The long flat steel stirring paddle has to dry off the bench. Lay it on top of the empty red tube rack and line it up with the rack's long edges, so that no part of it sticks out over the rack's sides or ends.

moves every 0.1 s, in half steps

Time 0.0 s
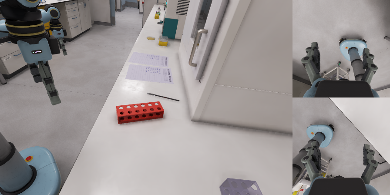C538 R442566332500600500563500422104e417492258 L371606489499600500564500423104e312566439

R500500500500500500460
R504500502502500496460
R509500507503500488460e500516500
R518500516503500477460e491534493
R527502523506502469460e485564492
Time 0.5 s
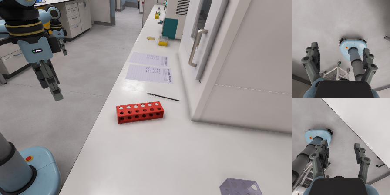C538 R445566334511599502563494422061e417496258 L371606489499600500564500423104e312566440

R534502528510502465460e481598496
R538500532510504463460
R547500539512504464467
R556502548513506470500
R565504555513508476500
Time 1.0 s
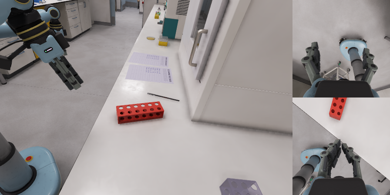C538 R457567344539592510556485419003e409529263 L371606488499600500564500423104e312566439

R572508566512510480500
R579508573512512484500
R582508577513514488500
R582508577513514488500
R582508577513512488500
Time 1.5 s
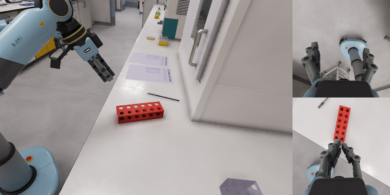C538 R478569362549586515546489412003e405558296 L372606489499600500564501423104e312566439

R580508577511512491500
R580508579511514493500
R580508579511514493500
R580508579509512495500
R578508577507512495500
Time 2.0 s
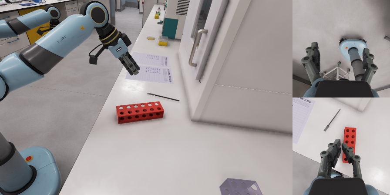C538 R499572382555582517535495407003e409559326 L371606489499600500564501423104e312566439

R578508579508512497500
R576508582508512497500
R576508582508512497500
R574508578506510497500
R565506571504508498500
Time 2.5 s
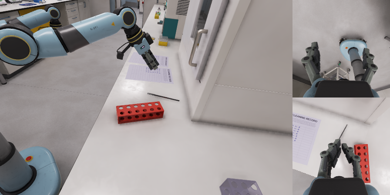C538 R519575402557581515525500403003e419543349 L372606489499600500564501423104e312566439

R553504560
R537502544502502498500
R523500527
R510500513 L498498498
R502500504500500498500
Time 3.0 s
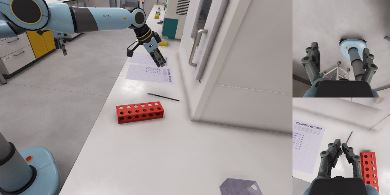C538 R526575411558580514524500403003e425523361 L371606489499600500564500423104e312566439

hold
hold
L500500500
R500508498e500510498 L500508500e500510500
R500522498e500524498 L500522500e500522500
R500538498e500538500 L498536498e500538500
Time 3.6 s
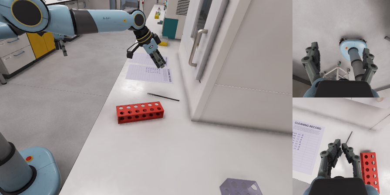C538 R526577411558580514524500403003e425525361 L371607489499600500564500423104e312568439

R502546500e500544500 L500546500e500544500
R500556500e502544502 L500556500e498548498
R500552500e500546500 L500552500e500546498
R498544500e500550500 L498546498e500546500
R498542500e500550498 L500542498e500546500
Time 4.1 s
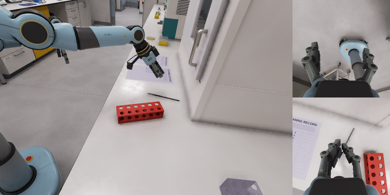C538 R526590411558580514524500403003e425537361 L371621489499600500564500423104e312580439

R498544498e500550498 L500544498e500544500
R500540500e500548498 L500540500e500542500
R500540500e500548500 L498540500e500544502
R500542500e500548500 L498542500e500544502
R500542498e500552498 L500542500e500544500
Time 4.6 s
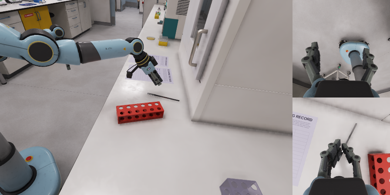C538 R526601411558580514524500403003e425550361 L371631489499600500564500423104e312591439

R500540500e500552498 L500540500e502544500
R500538500e500554498 L500538500e502544502
R498530500e500556498 L500530500e502544502
R500514498e500538498 L500516500e502528502
hold
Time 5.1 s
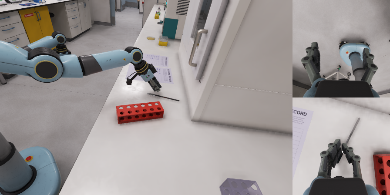C538 R526611411558580514524500403003e425563360 L371641489499600500564500423104e313602440

hold
hold
R498502500
hold
R492510501
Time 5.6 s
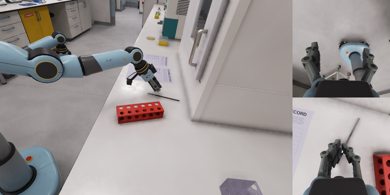C538 R526610411558580514524500403003e425562360 L371641489499600500564500423104e313602440

R482524504502502500500
R480528504
R490514501500502500500
hold
R498498500
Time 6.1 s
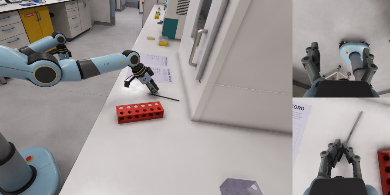C538 R524614411559580513522500403003e423566360 L371641489499600500564500423104e313602440

hold
hold
R500500500
R500502498
R500504498
R500506498
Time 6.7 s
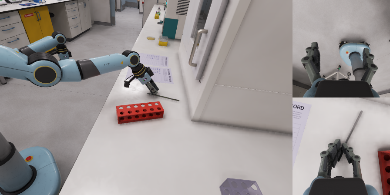C538 R523615411558580513522500403003e423566360 L371641489499600500564500423104e313602440

R500506500
hold
R487506495
R467506490
R450506486
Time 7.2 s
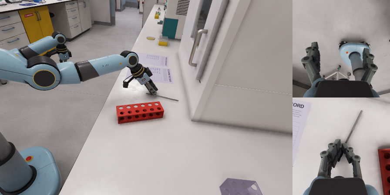C538 R522615411559580514522500403003e421571358 L371641489499600500564500423104e313602440

R444506486
R444506486
R444506486
R444506484
R444506486
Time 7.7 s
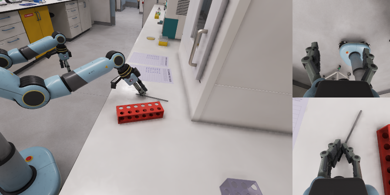C538 R507615408559580514523500403003e410586353 L371641489499600500564500423104e313602440

R446506486
R444506486
R444506486
R444506486
R446506486
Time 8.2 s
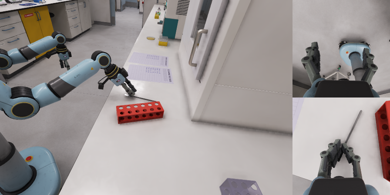C538 R493615404559579514522500403003e400596349 L371641489499600500564500423104e313602440

R444506486
R456506487
R477506493
hold
hold
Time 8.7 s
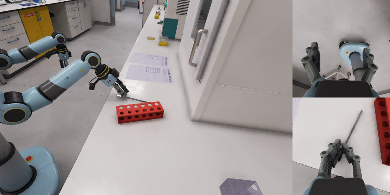C538 R485615402559580514522500403003e393600347 L371641489499600500564500423104e313602440

hold
R500488498500500500532
R500480498500502502500
R502478500501506512500
R502484500503512524500
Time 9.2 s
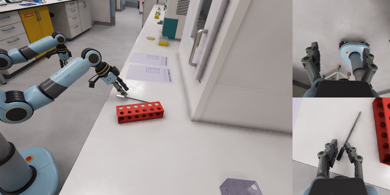C538 R485613402556582513521501402028e396598348 L371641489499600500564500423104e313602440

R511492495504524538500
R517500492506534548500
R521504489504542550500
R521504489502542550500
R517504492499540544500
